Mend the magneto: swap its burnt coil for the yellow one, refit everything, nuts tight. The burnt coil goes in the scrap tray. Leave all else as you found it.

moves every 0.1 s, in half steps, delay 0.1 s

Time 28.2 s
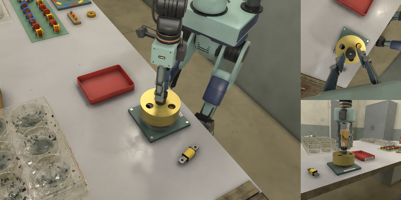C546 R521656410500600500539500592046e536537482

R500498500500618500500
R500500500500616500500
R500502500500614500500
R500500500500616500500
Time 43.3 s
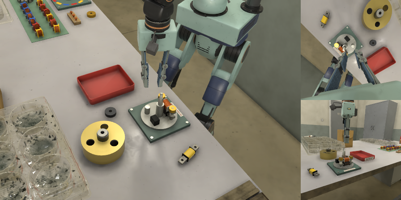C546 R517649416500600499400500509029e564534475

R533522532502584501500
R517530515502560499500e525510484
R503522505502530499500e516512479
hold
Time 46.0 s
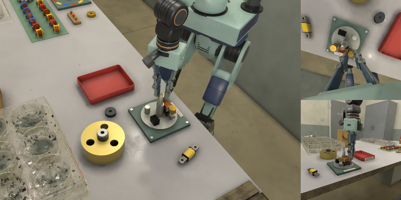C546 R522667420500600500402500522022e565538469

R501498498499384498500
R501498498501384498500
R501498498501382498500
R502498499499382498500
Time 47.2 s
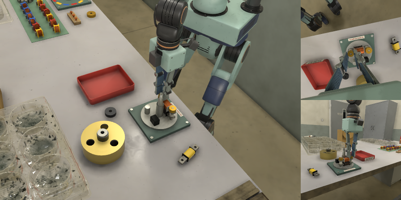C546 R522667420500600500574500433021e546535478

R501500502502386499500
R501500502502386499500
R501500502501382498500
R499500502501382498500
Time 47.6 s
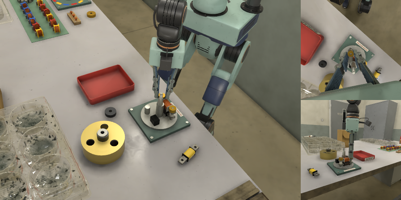C546 R522667420500600500600500502021e541536480

R499500502501386498500
R499500502501386498500
R499500502500384500500
R499500502500384500500
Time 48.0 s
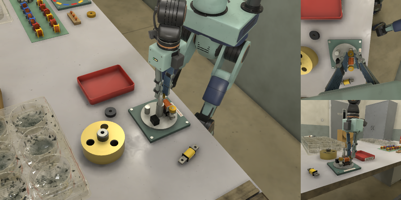C546 R523667420500600500553500585021e533537484

R499500502502384499500
R498500501502386499500
R498500499500384500500
R498500499500382500500e456520517
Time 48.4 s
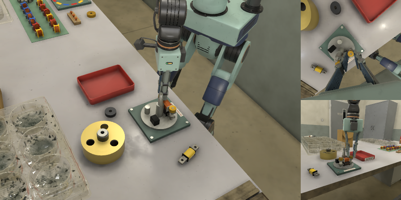C546 R523667420500600500468500595021e525540487

R498500499501386498500
R498500499501384498500
R500500500500392500500
R500500500500432500500
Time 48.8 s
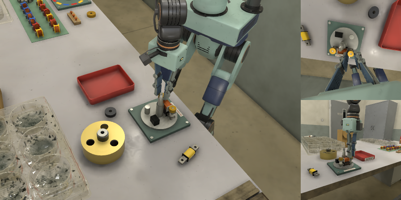C546 R523667420500600500407500537021e516544490

hold
hold
hold
R500500500500500500510
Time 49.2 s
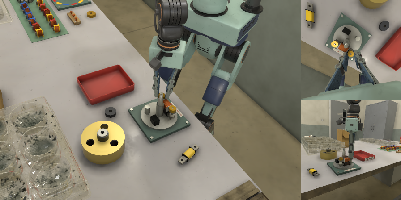C546 R523667420500600500402500518021e515545491

R500500500500500500507
hold
hold
R500500500500526500500
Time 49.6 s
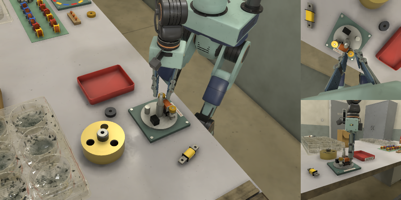C546 R523667420500600500402500518029e515545491

R500500500500572500500
R500498500500604500500
R501498498498614499500
R500498500498616501500
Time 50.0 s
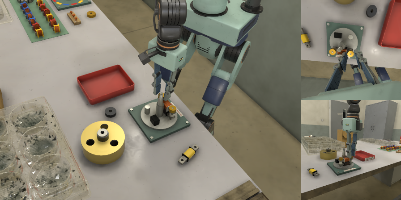C546 R523667420500600500427500568029e519542489

R500500500499616502500
R500500500500616500500
R500500500500616500500
R500500500500616500500
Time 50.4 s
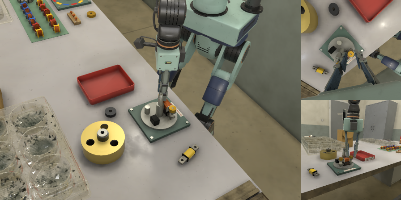C546 R522667420500600500506500600029e528539486

R500498500500616500500
R500500500500616500500
R500500500500616500500
R500500500500614500500
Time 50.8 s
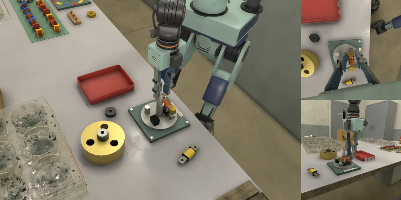C546 R522667420500600500581500559029e535537483

R500500500500616500500
R500500500502616501500
R500500500502614501500
R500500500500614500500
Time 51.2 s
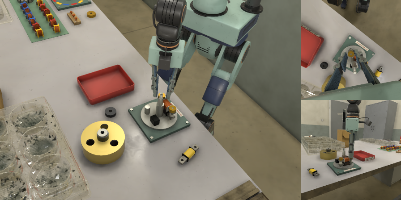C546 R522667420500600500594500465029e543536479

R500500500499616502500
R500500500499616502500
R500500500500614500500
R500500500500616500500
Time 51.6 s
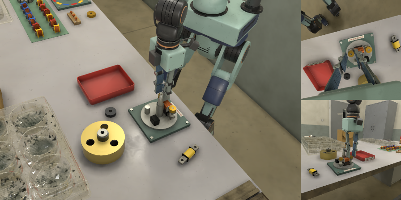C546 R522667420500600500544500410029e548535477

R500500500500616500500
R500500500500616500500
R500500500500616500500
R500500500500614500500
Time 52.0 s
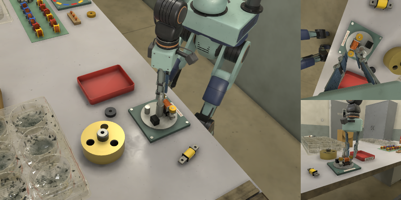C546 R522667420500600500450500413029e556536474

R500500500502618501500
R499502502502616501500
R500502500500614500500
R500500500500616500500
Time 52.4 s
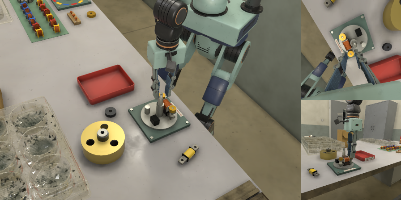C546 R522667420500600500404500473029e561537471

R500500500502616501500
R500500500501586502484
R500500500499544502500
hold
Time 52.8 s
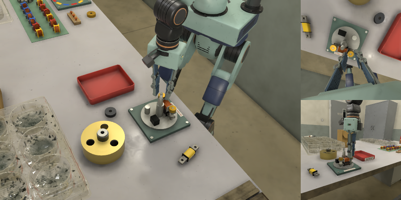C546 R522667420500600500410500543026e567539468

hold
hold
hold
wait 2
R500500500500452500500
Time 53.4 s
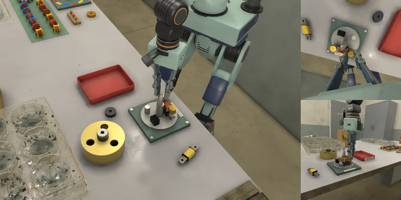C546 R522667420500600500410500545022e568539468

R500500500500404500500
R500500500500386500500
R500500500500384500500
R500500500500382500500
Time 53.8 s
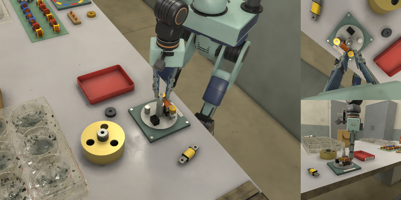C546 R522667420500600500402500478022e562537471

R500500500500384500500
R500500500500386500500
R500500500501386498500
R500500500501384498500
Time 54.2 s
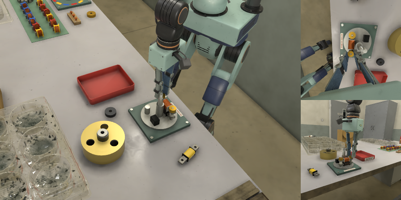C546 R522667420500600500454500411022e555536474

R500500500501384498500
R500500500500384500500
R500500500500384500500
R502500501501384498500
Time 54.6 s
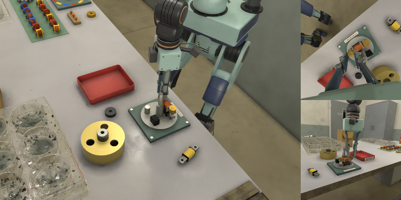C546 R522667420500600500528500404022e550535476

R502500501501384498500
R502500501500384500500
R501500502500384500500
R501500502501382498500
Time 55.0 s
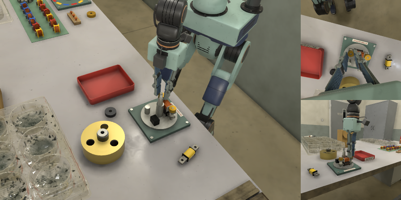C546 R522667420500600500596500471022e543535480

R501500502502384499500
R502500501502384501500
R502500501501386498500
R501500502501386498500
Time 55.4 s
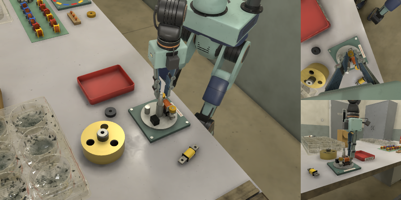C546 R522667420500600500589500546022e538536482

R501500502501382498500
R502500501501384498500e459512516
R502500501502386499500
R502500501502386499500
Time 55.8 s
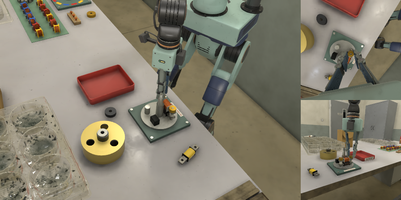C546 R523667420500600500512500599022e529538486

R502500501501384498500
R502500501501384498500
R502500501501382498500
R502500501501384498500
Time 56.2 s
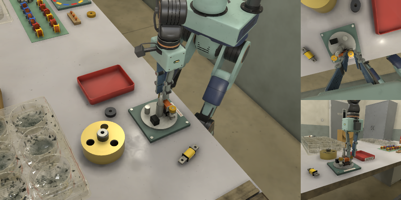C546 R523667420500600500431500572022e520542489

R502500501501394498500
R502500501500432500500
R502500501500476500500
hold
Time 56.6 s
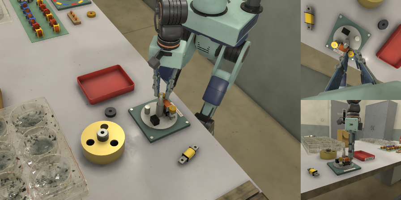C546 R523667420500600500402500518022e515544491

hold
R502500501500502500510
R502500501500502500507
hold
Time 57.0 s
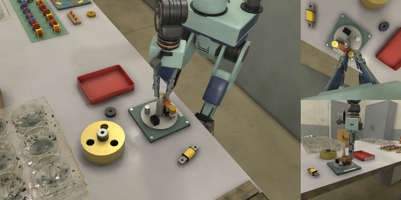C546 R523667420500600500402500517022e515544491

hold
R498500499500508500500
R500500500500550500500
R500500500500592500500
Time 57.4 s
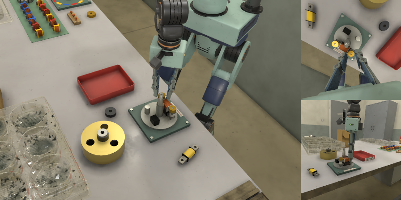C546 R523667420500600500403500525029e517543490

R501498498500612500500
R500498500500616500500
R500500500500618500500
R500500500500616500500
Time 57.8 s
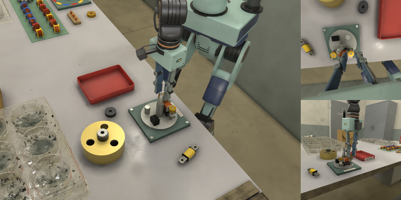C546 R523666420500600500454500589029e525540487

R500500500499614502500
R500498500499616502500
R500498500500614500500
R499500502500614500500
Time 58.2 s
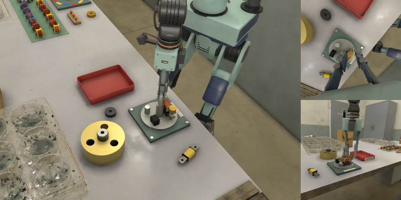C546 R523666420500600500528500596029e531537485

R500502500500616500500
R500500500500616500500
R498500499500616500500
R500500500500614500500
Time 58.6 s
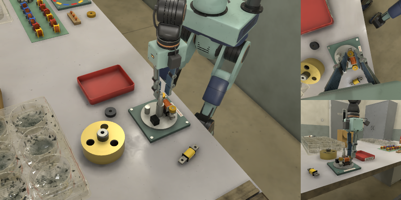C546 R523667420500600500592500539029e538536482

R500500500502616501500
R500500500502616501500
R500500500499614502500
R500500500499614502500
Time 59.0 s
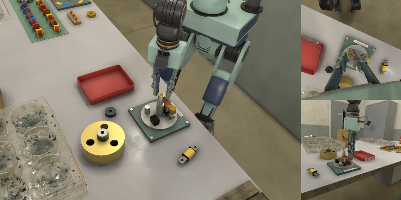C546 R522667420501600500589500455029e544535479

R500500500500616500500
R500502500500616500500
R500500500500614500500
R500500500500616500500
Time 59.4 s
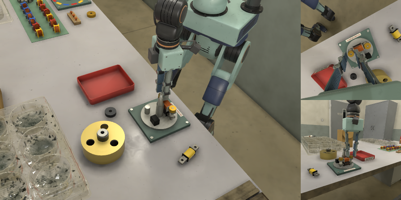C546 R522667420500600500513500401029e552535476

R500500500500618500500
R500500500500616500500
R500502500502616501500
R499502502502614501500
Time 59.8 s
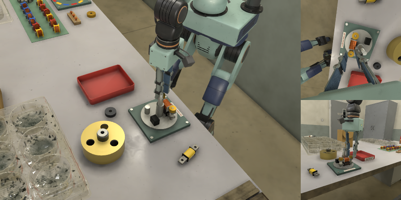C546 R522667420500600500432500426029e558536473

R500502500500616500500
R500500500499616502500
R500502500502618501500
R500502500502608501484
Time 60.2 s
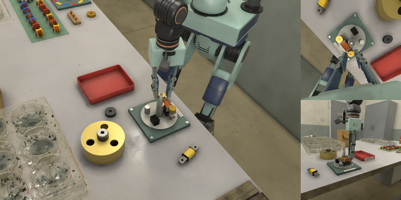C546 R522667420500600500400500494029e564538470

R498500499500566500500
R500500500500524500500
hold
hold
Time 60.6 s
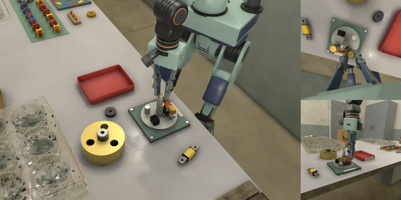C546 R522667420500600500411500545022e568539468

hold
hold
hold
R500500500500450500500
R500500500500402500500
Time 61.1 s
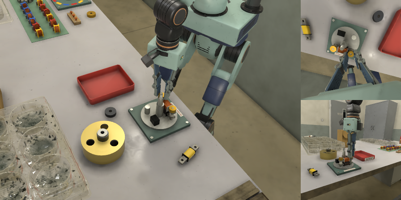C546 R522667420500600500409500540021e567539468

R500500500500386500500
R499500502498386499500
R499500502498384499500
R500500500500384500500
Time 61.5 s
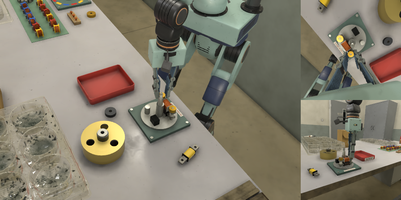C546 R522667420500600500406500467021e561537471

R500500500500386500500
R500500500500384500500
R500500500501386498500
R500500500501384498500
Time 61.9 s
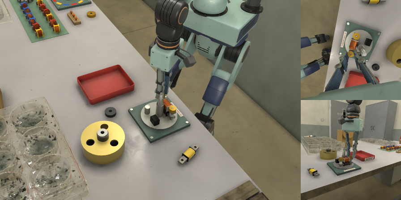C546 R522667420500600500474500403021e553536475

R500500500500382500500
R500500500500382500500
R500500500501384498500
R500500500501386498500
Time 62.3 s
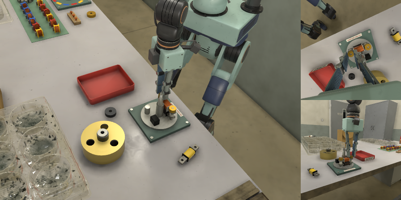C546 R522667420500600500549500413021e549535477

R500500500500384500500
R500500500500384500500
R500500500501384498500
R502500501500386500500
